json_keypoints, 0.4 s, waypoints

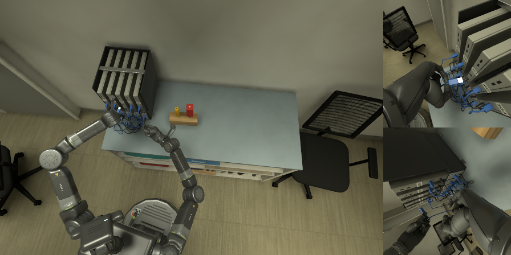R 612 175 220, -9 96 25, 56 26 -79, 12, tips 17 28 107, 17 66 108, 6 43 74, -10 40 66, -22 39 59. L 628 323 247, 45 -16 -88, 13 -96 24, 0, tips 17 -39 106, 21 -53 108, 6 -45 62, -10 -43 55, -22 -42 51. Base. Camera 295 -242 1354, 34 11 -93, 33 -95 1
{"right": {"points": [622.8, 59.1, 189.2, 603.2, 170.6, 232.2, 620.8, 178.8, 207.2], "thumb": [17.1, 28.3, 106.5], "index": [17.3, 66.4, 107.5], "middle": [6.0, 43.4, 74.4], "ring": [-10.1, 40.1, 65.7], "little": [-21.6, 38.7, 59.4]}, "left": {"points": [574.5, 341.7, 352.6, 629.8, 313.2, 249.5, 627.1, 332.5, 244.7], "thumb": [17.3, -38.5, 105.6], "index": [20.6, -53.5, 107.5], "middle": [6.2, -45.3, 62.5], "ring": [-9.9, -43.3, 55.4], "little": [-21.8, -41.5, 50.5]}, "base": [0.0, 0.0, 0.000]}

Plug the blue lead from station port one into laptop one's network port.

{"right": {"points": [622.3, 59.6, 189.2, 602.8, 171.1, 232.1, 620.5, 179.3, 206.9], "thumb": [17.1, 27.4, 106.0], "index": [17.6, 66.7, 107.5], "middle": [5.9, 43.5, 74.7], "ring": [-10.1, 40.0, 65.4], "little": [-21.3, 38.8, 59.5]}, "left": {"points": [602.9, 346.9, 311.7, 657.1, 322.8, 206.9, 654.0, 342.8, 202.7], "thumb": [18.2, -43.6, 103.6], "index": [19.6, -48.4, 105.6], "middle": [6.2, -45.4, 62.5], "ring": [-10.1, -43.5, 55.0], "little": [-21.4, -41.5, 50.6]}, "base": [0.2, 0.0, 0.000]}
